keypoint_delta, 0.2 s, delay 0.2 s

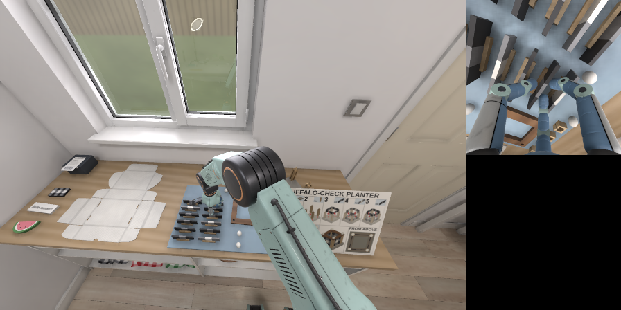R -102 753 399, 0 100 0, 5 0 100, 24, tips 0 -20 146, 17 10 147, -17 10 147. Base. Camera 790, 0 69 73, 100 0 0

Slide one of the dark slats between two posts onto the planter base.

R500502500501500507500500491t500504500i496498500m504497500 B500500500
